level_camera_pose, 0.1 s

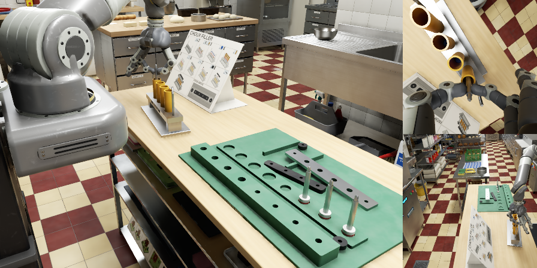R -175 367 1297, -5 100 1, -97 -5 22, 5, tips 0 -17 157, 30 100 175, 0 12 160, -30 103 173. Base. Camera 1375, 0 44 90, 100 0 0
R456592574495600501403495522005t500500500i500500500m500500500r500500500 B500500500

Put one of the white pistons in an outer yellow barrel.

R456592574495600501403495522000t500510495m500483490r500506496
